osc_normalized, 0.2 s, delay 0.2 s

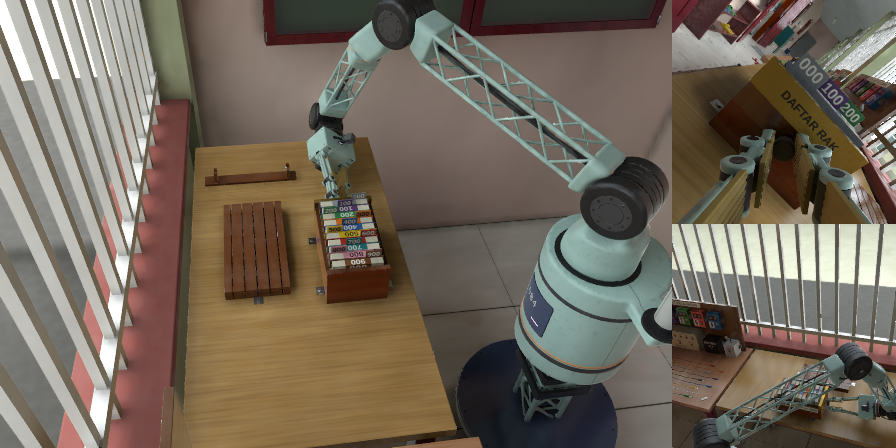R 592 -335 58, 0 98 -18, 77 12 63, 22. Base. Camera 798 876 1156, -12 -71 -69, -99 14 2

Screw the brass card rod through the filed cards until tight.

[0.000, 0.000, 0.000, 0.000, 0.000, 0.000, 0.63, 0.000, 0.000, 0.000]
